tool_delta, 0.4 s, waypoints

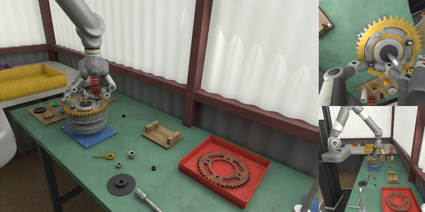R -244 362 796, 0 100 0, -97 0 -24, 13, tips 0 -19 158, 30 123 159, 0 17 160, -30 123 158. Base. Camera 1243, 2 44 90, 100 -5 0

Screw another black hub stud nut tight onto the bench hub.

R500500500500500490501t500499500i500503498m500499500r500501499 B500500500
